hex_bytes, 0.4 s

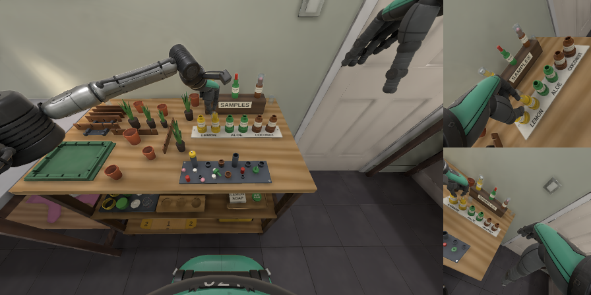R 275 114 292, 1 100 0, 0 0 100, 96, tips 15 -12 123, 21 106 124, 4 106 125, -13 107 122, -28 104 102. L -36 328 484, 0 100 0, -39 0 -92, 6, tips 15 -32 124, 16 -62 124, 7 -45 65, -10 -42 59, -22 -40 53. Base. Head 0 42. Camera 463, 0 75 66, 100 0 0

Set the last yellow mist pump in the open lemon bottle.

800800800800800800000800800800800800800800800800800800800800800800848CB580080E7FF8ABCBD8008188037F77E480880180A84780280C82380781581E800800800800800
